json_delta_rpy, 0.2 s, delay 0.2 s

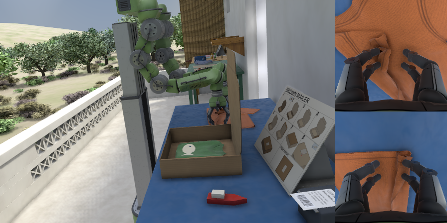R 386 -212 37, 0 0 -100, -100 0 0, 49, tips 19 -33 146, 18 33 147, -18 33 147, -18 -33 147. L 430 48 35, 0 0 -100, 85 -52 0, 50, tips 18 33 146, 18 -33 147, -18 -33 147, -18 33 146. Base. Camera 337 -1742 544, -14 95 -26, 99 12 -12

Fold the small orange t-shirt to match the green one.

{"right": {"position": {"x": 3.7, "y": -0.4, "z": -2.3}}, "left": {"position": {"x": 3.5, "y": -2.0, "z": -2.0}}}
